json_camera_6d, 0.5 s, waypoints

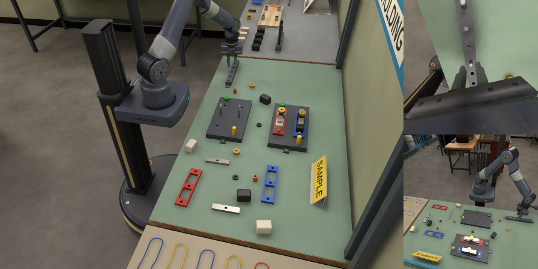R 164 -380 1743, 7 74 67, 99 2 -11, 24. Base. Camera 1816, -6 -74 -67
{"arm": {"position": [0.164, -0.380, 1.743], "rotation": [0.096, -0.675, 0.732, 0.993, 0.016, -0.115], "gripper": 0.024}, "base": [0.000, 0.000, 0.000]}

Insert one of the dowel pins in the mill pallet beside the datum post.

{"arm": {"position": [0.166, -0.355, 1.762], "rotation": [0.095, -0.679, 0.728, 0.993, 0.016, -0.115], "gripper": 0.024}, "base": [0.000, 0.000, 0.000]}
